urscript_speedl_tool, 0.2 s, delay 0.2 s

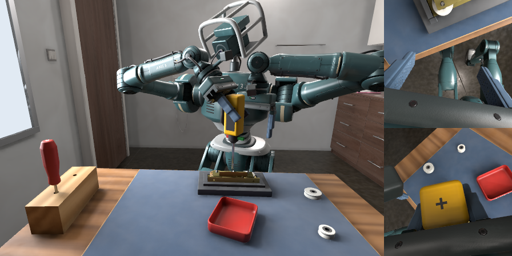R 127 123 572, 56 71 -43, -62 1 -79, 42. L 192 198 672, -4 100 -4, -78 0 62, 96. Base. Camera 1147, 0 27 96, 100 1 0

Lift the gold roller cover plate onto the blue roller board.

speedl(in_tool([-0.106, 0.075, -0.163, -0.29, 0.00, 0.30]), a=5) # right
rq_move(189) # right
speedl(in_tool([0.150, 0.014, 0.051, 0.00, -0.07, -0.74]), a=5) # left
rq_move(32) # left
set_base([0.000, 0.000, 0.00])
